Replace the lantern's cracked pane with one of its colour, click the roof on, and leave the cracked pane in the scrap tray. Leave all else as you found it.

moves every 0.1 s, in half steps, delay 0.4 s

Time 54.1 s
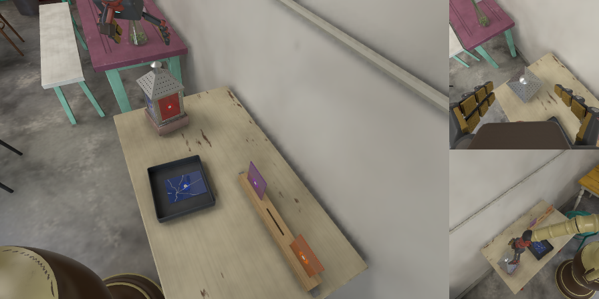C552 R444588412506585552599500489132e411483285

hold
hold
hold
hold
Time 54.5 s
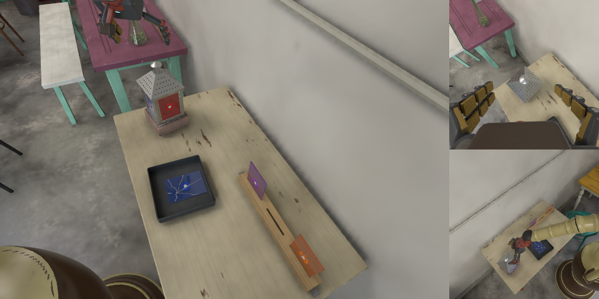C552 R444588412506585552599500489132e411483285

done
